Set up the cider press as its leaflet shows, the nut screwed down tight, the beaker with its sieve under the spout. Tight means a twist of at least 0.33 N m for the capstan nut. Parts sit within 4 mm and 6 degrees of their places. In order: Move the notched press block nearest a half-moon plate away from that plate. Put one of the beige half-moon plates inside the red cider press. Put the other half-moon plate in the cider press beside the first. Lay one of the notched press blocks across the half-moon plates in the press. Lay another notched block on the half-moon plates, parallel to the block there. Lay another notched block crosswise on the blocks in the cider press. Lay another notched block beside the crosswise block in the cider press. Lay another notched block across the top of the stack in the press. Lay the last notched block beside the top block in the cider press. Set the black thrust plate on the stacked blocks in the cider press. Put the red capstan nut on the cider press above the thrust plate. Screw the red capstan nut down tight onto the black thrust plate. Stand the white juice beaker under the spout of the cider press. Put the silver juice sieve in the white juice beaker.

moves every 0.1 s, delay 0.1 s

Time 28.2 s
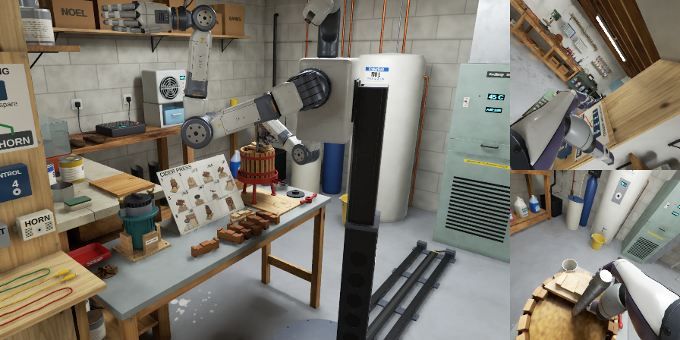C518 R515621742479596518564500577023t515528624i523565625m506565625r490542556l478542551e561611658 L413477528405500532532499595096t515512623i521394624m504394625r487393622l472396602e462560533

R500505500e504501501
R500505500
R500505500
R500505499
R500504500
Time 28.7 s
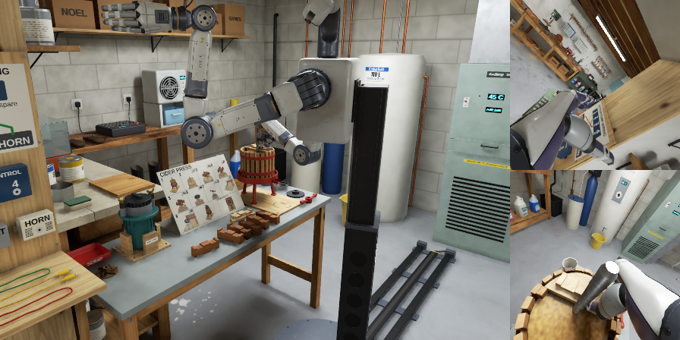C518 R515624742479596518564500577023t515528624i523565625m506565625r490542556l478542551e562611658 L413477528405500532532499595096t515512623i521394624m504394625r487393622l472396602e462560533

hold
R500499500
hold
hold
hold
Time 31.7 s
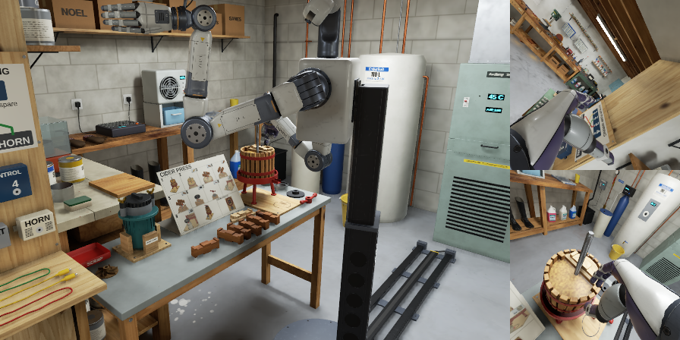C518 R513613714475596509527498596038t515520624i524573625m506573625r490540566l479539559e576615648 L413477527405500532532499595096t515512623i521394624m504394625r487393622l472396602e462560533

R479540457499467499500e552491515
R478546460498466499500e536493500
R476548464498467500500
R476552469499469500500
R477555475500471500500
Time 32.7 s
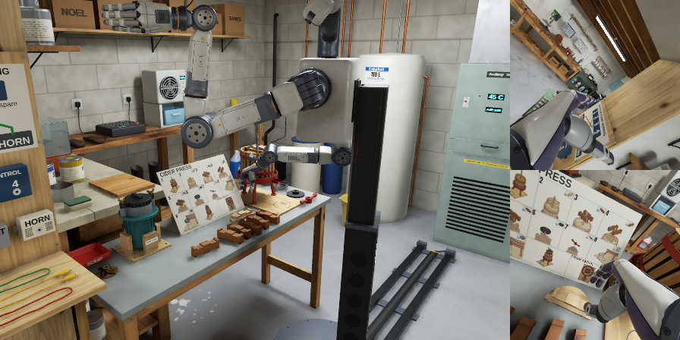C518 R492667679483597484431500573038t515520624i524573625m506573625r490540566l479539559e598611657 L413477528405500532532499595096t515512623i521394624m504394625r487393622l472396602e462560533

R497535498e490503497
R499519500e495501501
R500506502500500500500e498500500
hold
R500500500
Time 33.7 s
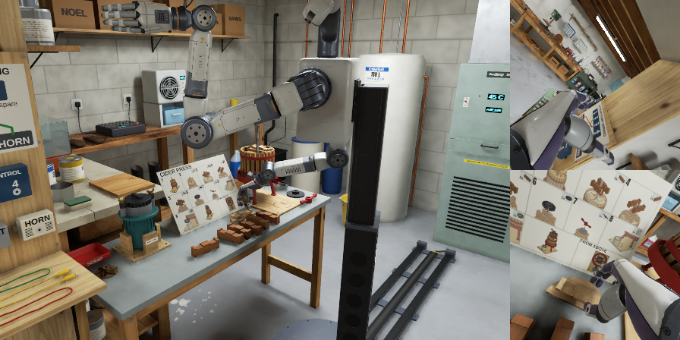C518 R490684679482597483431500573038t515520624i524573625m506573625r490540566l479539559e594612656 L413477527405500532532499595096t515512623i521394624m504394625r487393622l472396602e462560533

R500515500
R500510500
hold
hold
hold
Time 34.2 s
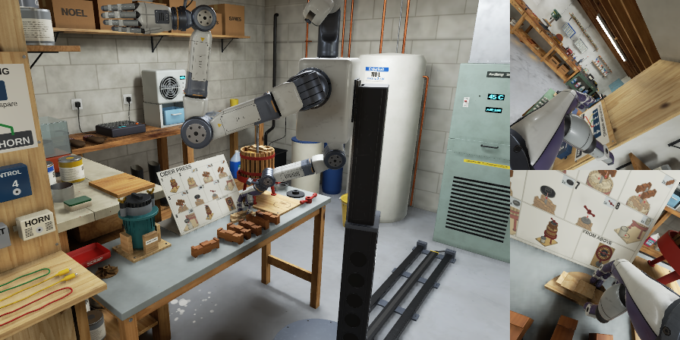C518 R490690679482597483431500573038t515520624i524573625m506573625r490540566l479539559e592613655 L413477527405500532532499595096t515512623i521394624m504394625r487393622l472396602e462560533

Rt500505500i500496500m500496500
hold
Ri500496500m500496500
Rt500504500i500496500m500496500
Ri500496500m500496500
Rt500504500i500496500m500496500
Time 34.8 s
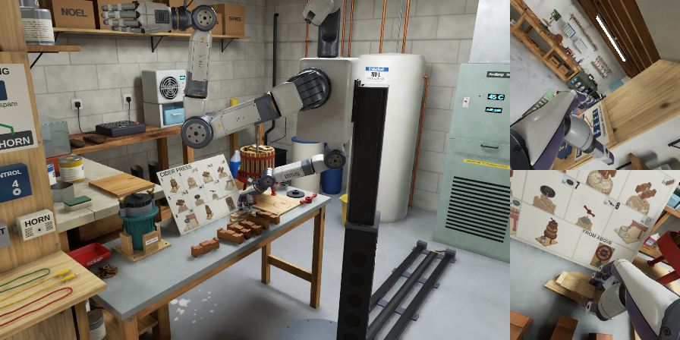C518 R490690679482597483431500573028t515525624i524568625m506568625r490540566l479539559e592613655 L413477527405500532532499595096t515512623i521394624m504394625r487393622l472396602e462560533

Ri500499500m500499500
Rt501513497i499495499m500495498r500501498l500500498
Rt502521493i499491497m499491496r500500497
R500501500t502523492i499489497m499490496r500500497l501500497
Rt502523492i499487496m499488496r500500497
Rr500500497l501501498
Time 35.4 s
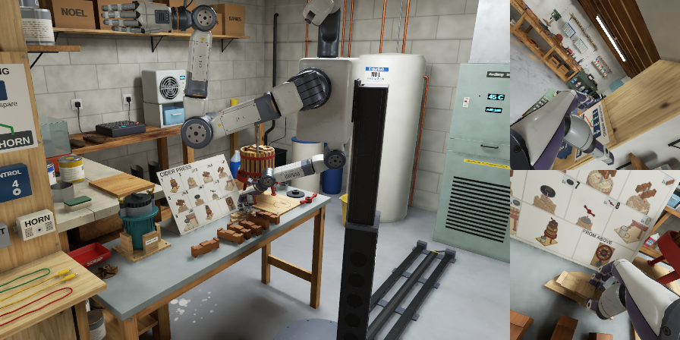C518 R490690679482597483431500573023t515529624i524566625m506566625r490540562l479539556e592613655 L413477527405500532532499595096t515512623i521394624m504394625r487393622l472396602e462560533

Rr500500497l500500498
Rr500501497l500500498
hold
R500493500r500501497l500501498
R500480500500499500500
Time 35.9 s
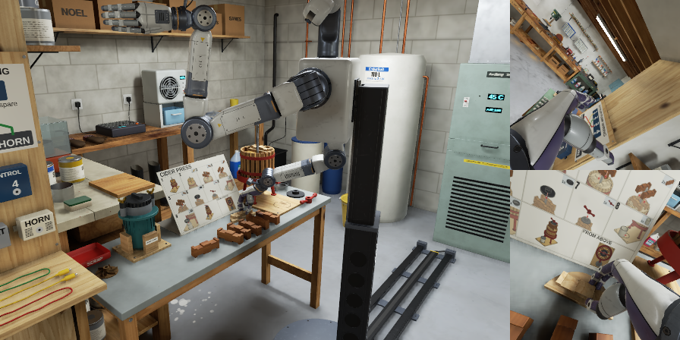C518 R491689679483597483431500573023t515528624i524566625m506566625r490541558l478540553e592613655 L413477527405500532532499595096t515512623i521394624m504394625r487393622l472396602e462560533

R494465502500495500500
R485453504500489500500r500501499l500501499
R476448508500483500500
R470449512500480500500
R467449517500477500500
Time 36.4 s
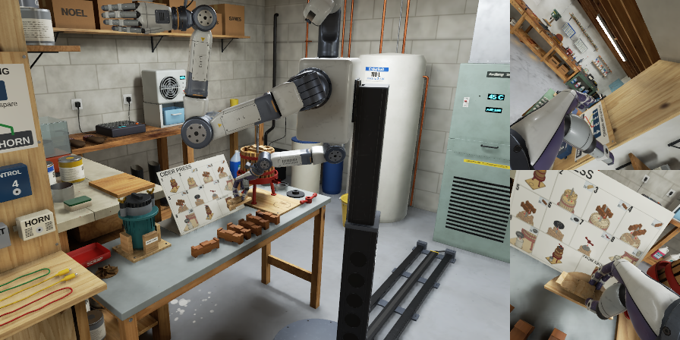C518 R482666682487597480417500556023t515528624i524566625m506566625r490542556l478541551e591607673 L413477527405500532532499595096t515512623i521394624m504394625r487393622l472396602e462560533

R468450520499475500500
R470449525499473500500
R475448529499472500500
R480448532500471500500
R486449534500471501500
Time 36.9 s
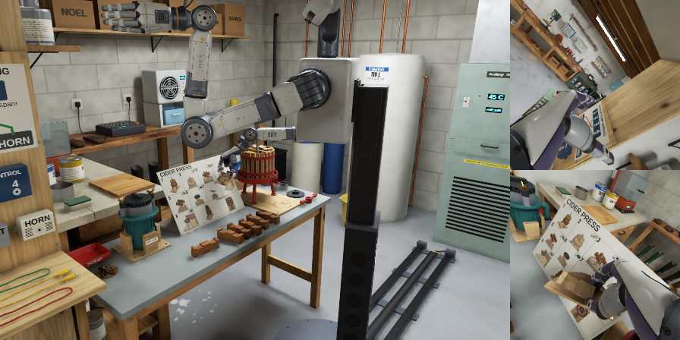C518 R469642693497597476401501515023t515528624i524566625m506566625r490542556l478542551e578593696 L413477528405500532532499595096t515512623i521394624m504394625r487393622l472396602e462560533

R494449537499471501500
R502452539499471500500
R511455540499472500500
R521459541499472501500
R531467540499473501500
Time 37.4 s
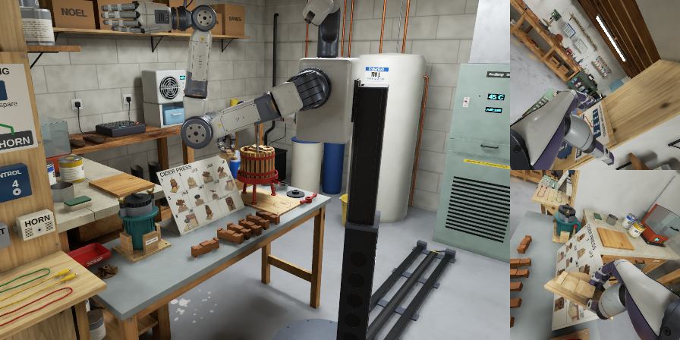C518 R470618712509597478407500463023t515528624i524566625m506566625r490542556l478542551e564577708 L413477528405500532532499595096t515512623i521394624m504394625r487393622l472396602e462560533

R540477538500475500500
R546490535500478499500
R547505529500480499500
R540515522500484499500
R528520515500490499500
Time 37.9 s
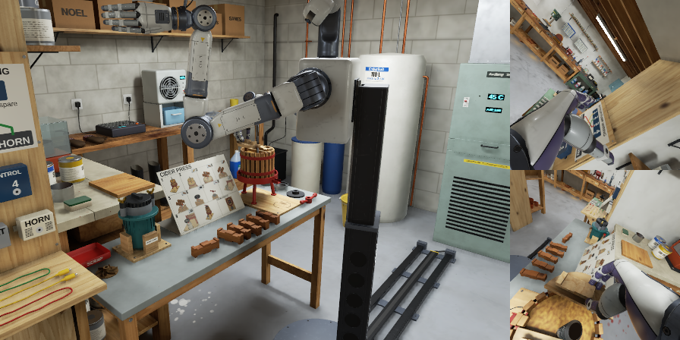C518 R492612731517597483430499428023t515528624i524566625m506566625r490542556l478542551e564567713 L413477528405500532532499595096t515512623i521394624m504394625r487393622l472396602e462560533

R515516507500495499500
R506508503
hold
hold
hold
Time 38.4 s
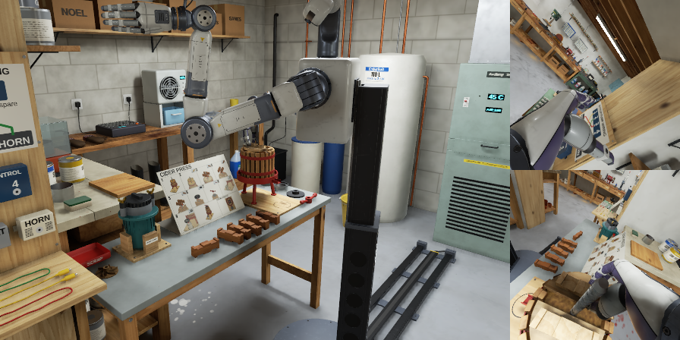C518 R497617734518597484435500424023t515528624i524566625m506566625r490542556l478542551e565567714 L413477527405500532532499595096t515512623i521394624m504394625r487393622l472396602e462560533

R499501500499499499500
R498503500
R498504500499499498500
R499504500
R500503500
R500504500
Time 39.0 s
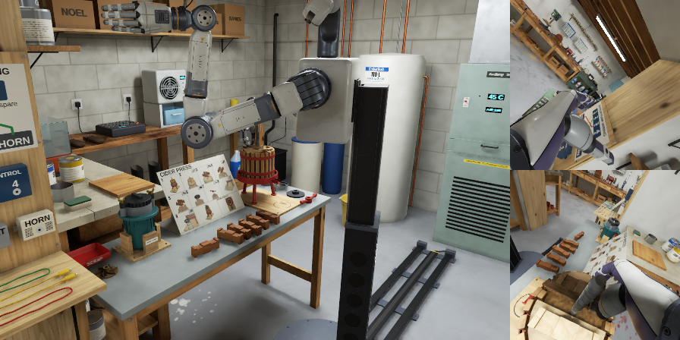C518 R497619734521596483436500423023t515528624i524566625m506566625r490542556l478542551e561567713 L413477528405500532532499595096t515512623i521394624m504394625r487393622l472396602e462560533

R500505500
R500506500
R500506500
R500505500
R501504500
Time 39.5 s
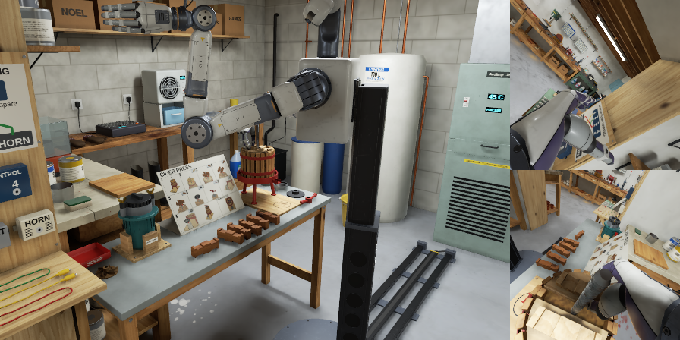C518 R497622734521596483436500423023t515528624i524566625m506566625r490542556l478542551e561568712 L413477528405500532532499595096t515512623i521394624m504394625r487393622l472396602e462560533

R501505500
R500505500
R500505500
R500504500
hold
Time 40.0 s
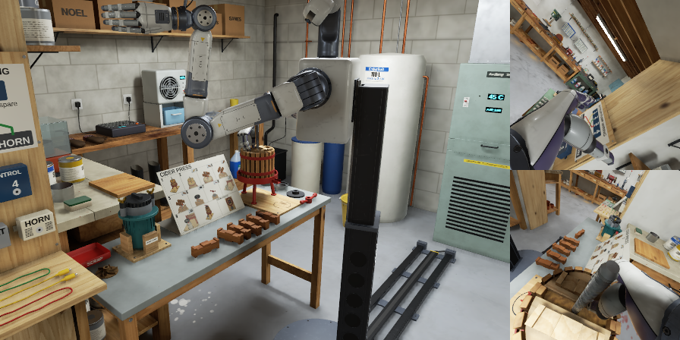C518 R497624734521596483436500423023t515528624i524566625m506566625r490542556l478542551e560568712 L413477528405500532532499595096t515512623i521394624m504394625r487393622l472396602e462560533

R500500500
hold
hold
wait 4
R500500500500501500500
hold
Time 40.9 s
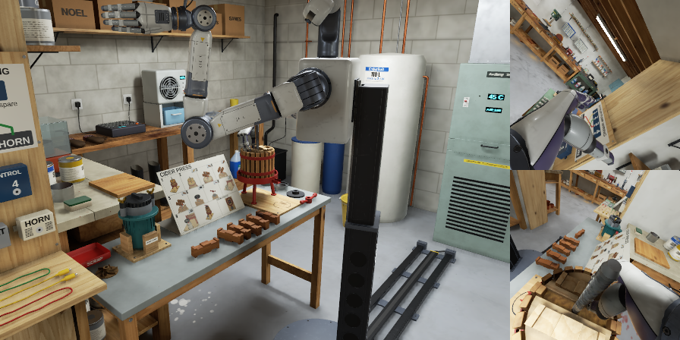C518 R497624734521596483436500423023t515528624i524566625m506566625r490542556l478542551e560569712 L413477527405500532532499595096t515512623i521394624m504394625r487393622l472396602e462560533

Rt502518495i498490497m500491497r500501499
Rt501506499i499497499m500497499r500501500
Rt500499500i500501500m500501500r500499500
Rt500497500i501503500m500503500r500499500
Rt500496500i501505500m500505500
Rt500495500i500506500m500506500r500499504l500499501
Ri499503500l501498505
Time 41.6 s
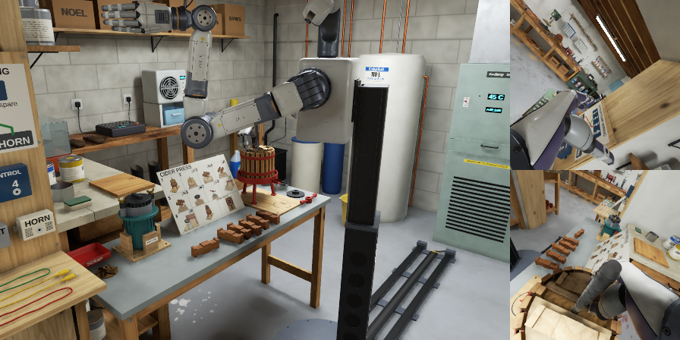C518 R497624734520596483436500423029t515525624i525569625m506569625r490542556l478542551e560569712 L413477527405500532532499595096t515512623i521394624m504394625r487393622l472396602e462560533

Rt500498500m500503500r500499507l500499504
Rm500502500
R499496500r500500504l500500502
R498491501m500500501
R497482503m500498500r500500502
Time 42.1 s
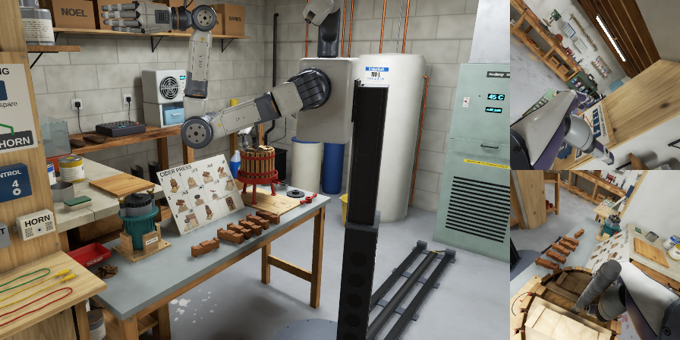C518 R497624734521596483436500423037t515521624i524572625m506574625r490540564l478540556e560569712 L413477528405500532532499595096t515512623i521394624m504394625r487393622l472396602e462560533

R495477502m500498500l500500502
R490481489501500501500
R485489473502499502500t500498500i500503500m500502500
R483499457504498503500l501499501
R482506447505498504500m500502500
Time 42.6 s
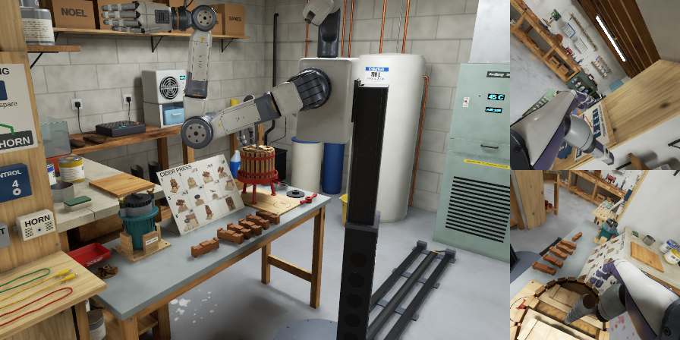C518 R492615727519597486436501423039t514520624i524574625m506573625r490540566l478540559e564570712 L413477528405500532532499595096t515512623i521394624m504394625r487393622l472396602e462560533

R484513443505498505500
R486517443506498505500
R489521443506497505500e513515492
R491522445506497506500e510515491
R493524444507497506500
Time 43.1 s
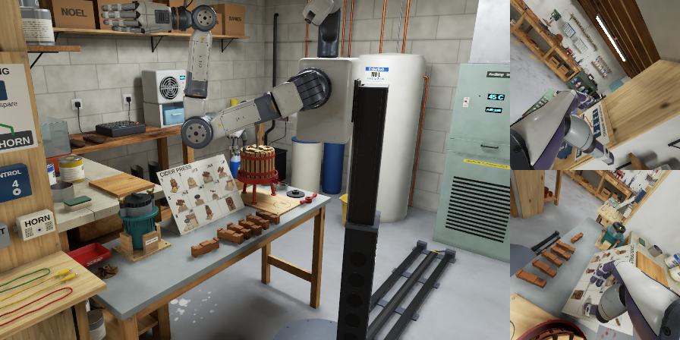C518 R485622701512599496439504420041t514519624i524575625m506575625r490540566l479539559e570577709 L413477527405500532532499595096t515512623i521394624m504394625r487393622l472396602e462560533

R494525445507497507500
R495527446507497507500
R497529446507497507500
R498529447507497507500
R499530448507496507500
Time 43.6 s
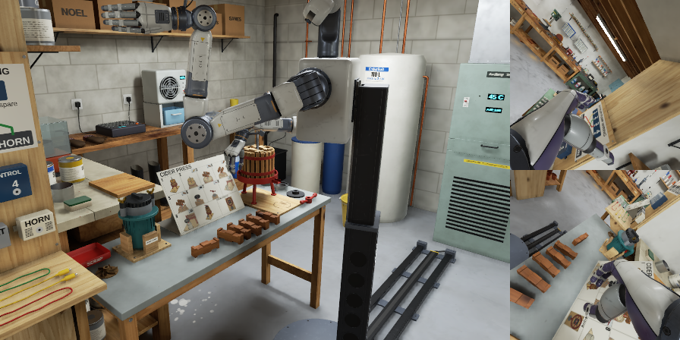C518 R482636671499599510443508418041t514519624i524575625m506575625r490540566l479539559e573587701 L413477527405500532532499595096t515512623i521394624m504394625r487393622l472396602e462560533

R500532448507496507500
R501533448507497507500
R502532450507497506500
R502534449506497506500
R502535451506497506500
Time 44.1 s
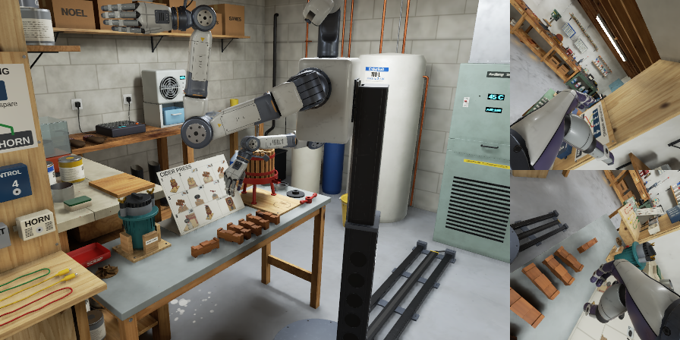C518 R482655642486596524448513416041t514519624i524575625m506575625r490540566l479539559e573602684 L413477528405500532532499595096t515512623i521394624m504394625r487393622l472396602e462560533

R502535452506498506500
R500535453505498505500
R498533458504498504500
R497529472502498503500
R498523485501499502500
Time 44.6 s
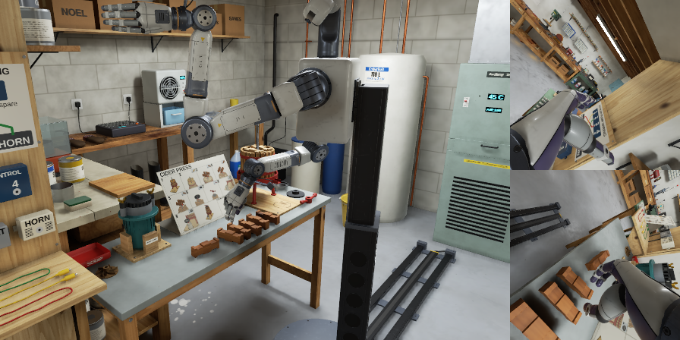C518 R482672619477592531450516415041t514519624i524575625m506575625r490540566l479539559e572610668 L413477527405500532532499595096t515512623i521394624m504394625r487393622l472396602e462560533

R498513495
hold
hold
hold
R500508501
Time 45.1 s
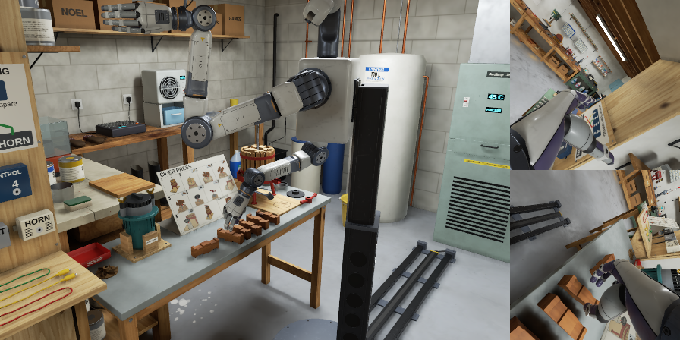C518 R481678615475592531450516415041t514519624i524575625m506575625r490540566l479539559e571611663 L413477528405500532532499595096t515512623i521394624m504394625r487393622l472396602e462560533

R500516502500501500500
R500520501
R500519500t501503500i500496500m500497500
R500515500t501507499i500497499r500500499
R500510500t500503500i500497500r499500500
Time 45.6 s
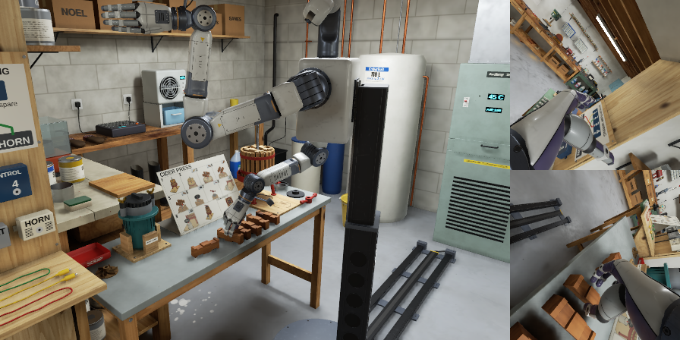C518 R481686616475592532449516415037t515521624i524573625m506573625r490540566l479539559e570612661 L413477528405500532532499595096t515512623i521394624m504394625r487393622l472396602e462560533

Rt500507499i500497500m500497499r500500499l500500499
R500501500t500498500i500499500m500499500r500500501l500501500
hold
Rt500502501i500496501m500496501l500500501
Rt500503500i500497500
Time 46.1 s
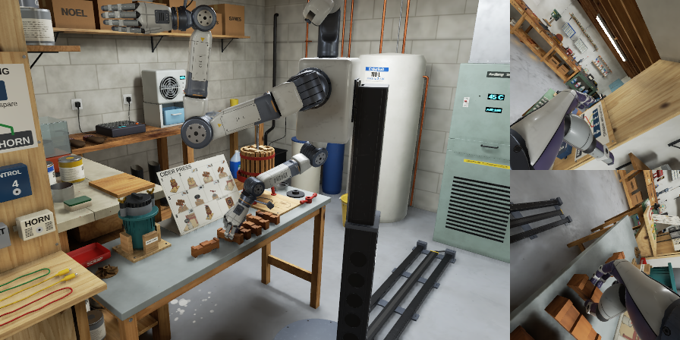C518 R481688616475592532449515415033t515523624i524570625m506571625r490540566l479540559e570612660 L413477528405500532532499595096t515512623i521394624m504394625r487393622l472396602e462560533

Rt500504500i500495500m500495500
Rt499500500i500499500m500494500
Rt500504499i500498500m500497499r500500499
Rt501514496i499494498m500495497r500500497l500500498
Rt502524493i499490497m500491496l501500497
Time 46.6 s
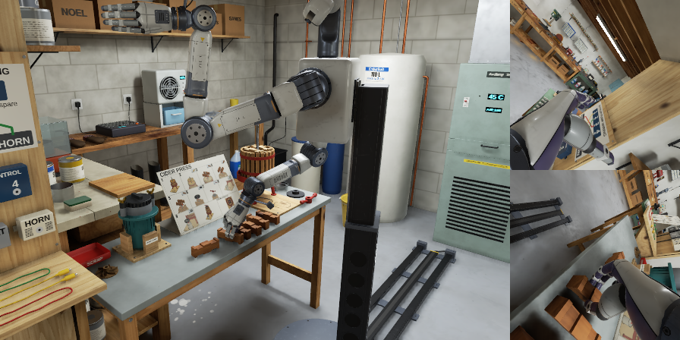C518 R481688616475592532449515415026t515525624i524567625m506566626r490540566l478539560e570612660 L413477527405500532532499595096t515512623i521394624m504394625r487393622l472396602e462560533

Rt502524492i499489496m500489495r500500497
Rt502523493r500500497l501501497
Ri498488497m499488495r500500497
Ri498489497r500500497l500500498
Rr500500497l500500498
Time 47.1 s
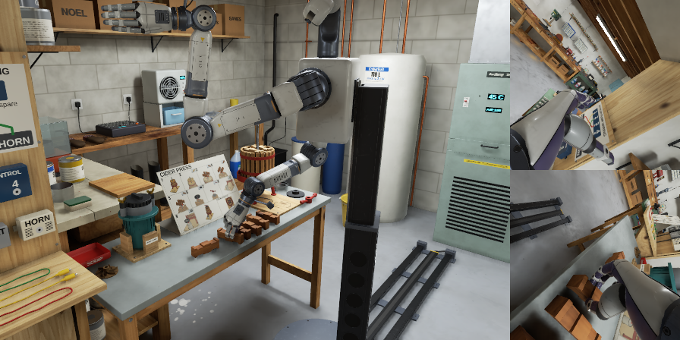C518 R481688616475592532449515415023t515528624i524566625m507566625r490540562l479540556e570612660 L413477528405500532532499595096t515512623i521394624m504394625r487393622l472396602e462560533

hold
R500493500r500501497l500501498
R500480500
R498466505
R496454512r499501499l500501499e504495516
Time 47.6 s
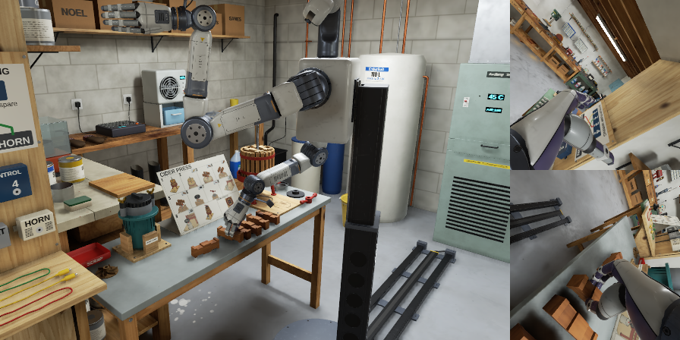C518 R481682616475592531449515415023t515528624i524566625m506566625r490541557l479541552e571611663 L413477527405500532532499595096t515512623i521394624m504394625r487393622l472396602e462560533

R493450522
R490452532
R489456539501502500500r500502499l500500499
R489459542501505500500
R490461545500510499500
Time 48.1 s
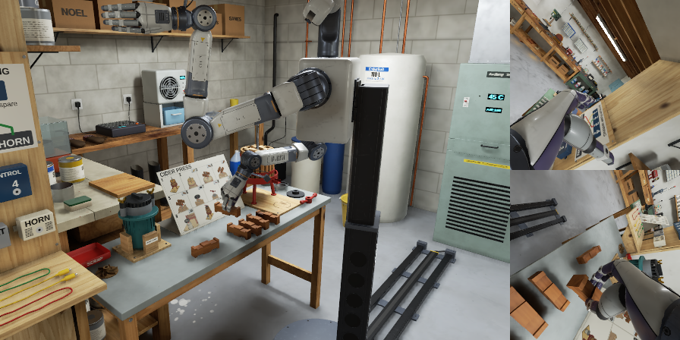C518 R476657631475591533447516416023t515528624i524566625m506566625r490543556l478542551e570605677 L413477528405500532532499595096t515512623i521394624m504394625r487393622l472396602e462560533

R490463546500516499500
R492464547500520500500
R493464549500523500500
R495466549500524500500
R497467549501525500500
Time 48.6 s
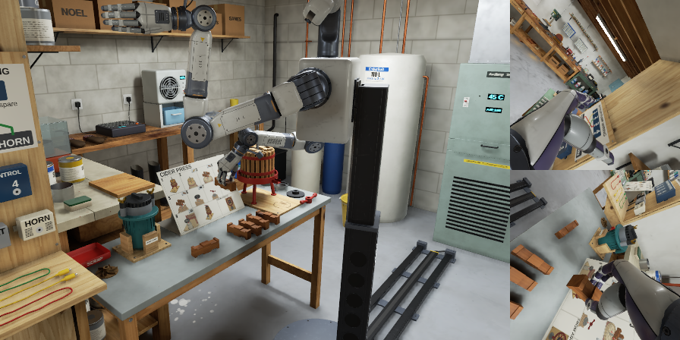C518 R472639654486592537426515435023t515528624i524566625m506566625r490543556l478541551e570601684 L413477527405500532532499595096t515512623i521394624m504394625r487393622l472396602e462560533

R499467551501527500500
R502469551501528500500
R504470553500528500500
R507472553500528499500e494495506
R510473554501529499500
